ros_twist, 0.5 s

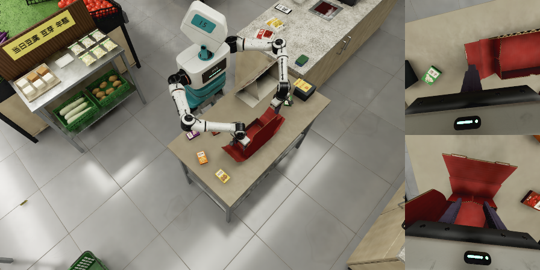R 541 -134 80, 0 9 -100, -100 -2 0, 66. L 534 212 121, 3 -1 -100, 1 -100 1, 0. Base. Camera 1043 -735 1664, -41 26 -88, 64 76 -8

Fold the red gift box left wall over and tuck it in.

right_twist: {linear: {x: 0.000, y: 0.000, z: 0.000}, angular: {x: 0.00, y: 0.00, z: 0.00}}
right_gripper: {position: 0.066}
left_twist: {linear: {x: -0.002, y: -0.055, z: -0.011}, angular: {x: -0.03, y: 0.04, z: 0.01}}
left_gripper: {position: 0.029}
cmd_vel: {linear: {x: 0.000, y: 0.000}, angular: {z: 0.000}}
